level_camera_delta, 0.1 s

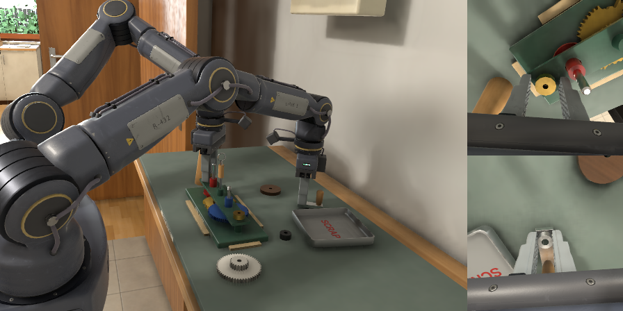R 190 412 915, 0 100 0, 19 0 98, 17. L -45 377 958, 0 100 0, -29 0 -96, 34. Base. Camera 1330, 2 32 95, 100 -5 0

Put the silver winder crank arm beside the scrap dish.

R500501500501500500517 L500500500
